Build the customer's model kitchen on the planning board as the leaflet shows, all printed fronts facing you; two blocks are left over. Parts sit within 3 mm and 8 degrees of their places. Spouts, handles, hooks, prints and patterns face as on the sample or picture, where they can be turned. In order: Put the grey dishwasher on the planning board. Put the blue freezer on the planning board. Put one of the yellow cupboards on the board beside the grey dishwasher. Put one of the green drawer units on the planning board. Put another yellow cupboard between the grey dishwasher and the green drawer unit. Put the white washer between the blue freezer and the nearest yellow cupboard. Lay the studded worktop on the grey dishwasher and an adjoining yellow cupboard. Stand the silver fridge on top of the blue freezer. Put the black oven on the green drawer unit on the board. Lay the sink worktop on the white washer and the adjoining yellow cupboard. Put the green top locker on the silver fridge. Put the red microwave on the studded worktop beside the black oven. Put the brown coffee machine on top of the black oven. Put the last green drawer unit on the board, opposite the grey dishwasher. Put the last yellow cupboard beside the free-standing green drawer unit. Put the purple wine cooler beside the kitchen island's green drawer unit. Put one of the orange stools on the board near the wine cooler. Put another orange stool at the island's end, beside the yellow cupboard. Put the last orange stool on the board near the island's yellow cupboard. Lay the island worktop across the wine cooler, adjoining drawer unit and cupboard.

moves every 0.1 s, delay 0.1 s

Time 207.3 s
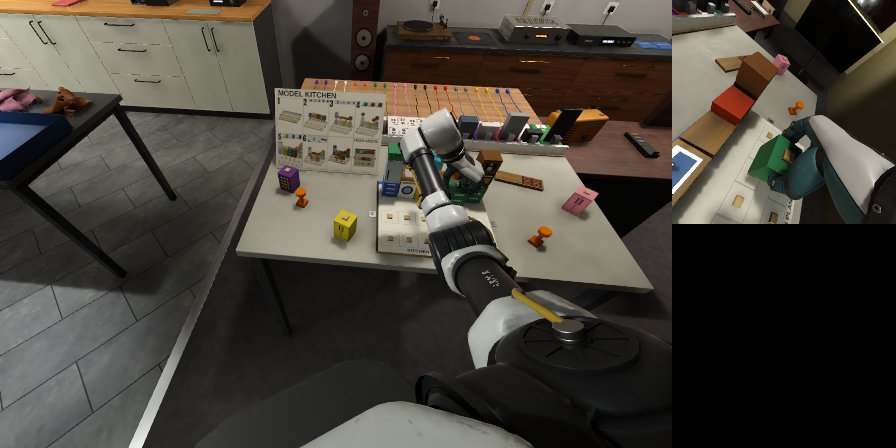C550 R586634398500600500600500491047t516516624i524578625m507578625r490543556l478542551e557600320 E476550

hold
hold
hold
hold
hold
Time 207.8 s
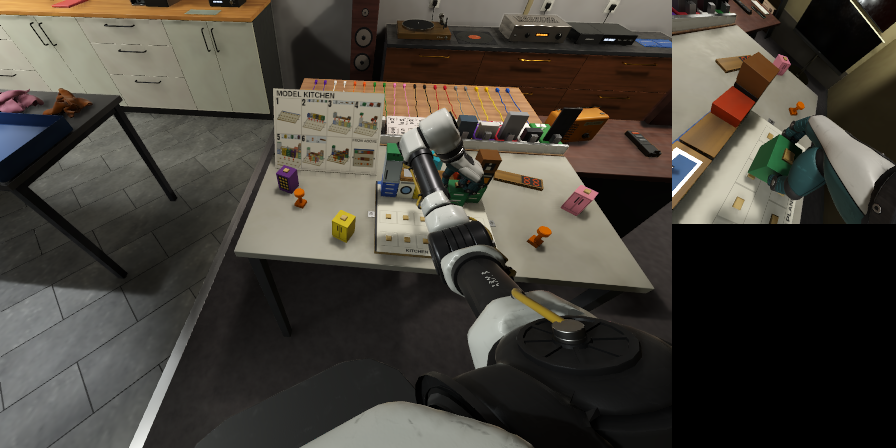C550 R585635397500600500600500491047t516516624i524578625m507578625r490543556l478542551e555600320 E476550

hold
hold
hold
R497500497
R494502495499500500500
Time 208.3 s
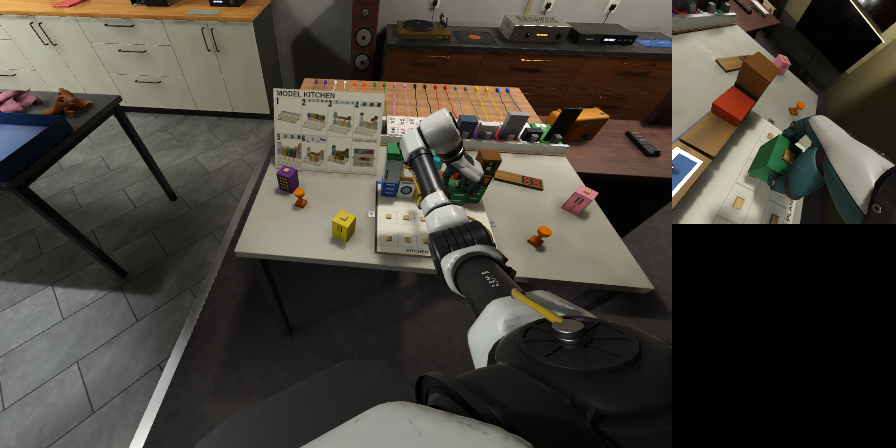C550 R585635397500600500600500491047t516516624i524578625m507578625r490543556l478542551e555600319 E476550

R494503495
R496505497
R498517498
R499531499
R499536499
